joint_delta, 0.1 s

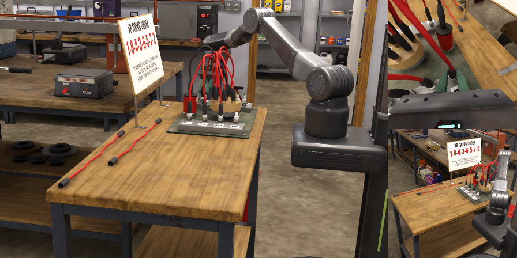R joints 47 72 31 40 100 -121, 571 -413 88, 23 69 -69, 95 -30 1, 21. Torso joints 498. Base. Camera 189 1677 576, 19 -93 -30, -98 -20 2

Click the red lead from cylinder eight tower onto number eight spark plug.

R501501497503503502512 B500500500
